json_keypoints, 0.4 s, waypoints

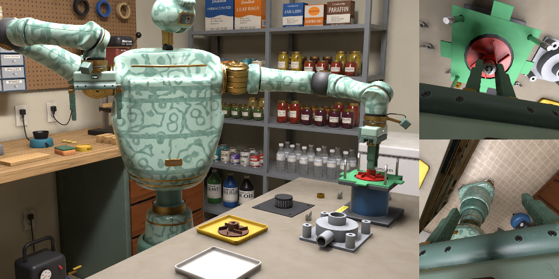R 362 -242 332, 0 0 -100, 0 -100 0, 110. L 430 574 164, -1 -1 -100, 67 -75 0, 23. Base. Camera 1687 -214 493, -96 21 -18, 22 98 0
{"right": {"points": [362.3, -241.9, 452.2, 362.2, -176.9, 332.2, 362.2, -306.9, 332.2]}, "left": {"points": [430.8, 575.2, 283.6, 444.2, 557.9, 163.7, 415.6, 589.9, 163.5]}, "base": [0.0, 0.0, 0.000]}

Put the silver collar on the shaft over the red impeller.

{"right": {"points": [362.3, -242.1, 452.2, 362.3, -177.0, 332.2, 362.3, -307.0, 332.1]}, "left": {"points": [430.3, 575.3, 276.6, 441.4, 560.7, 156.6, 417.5, 587.4, 156.5]}, "base": [-0.1, 0.1, 0.001]}
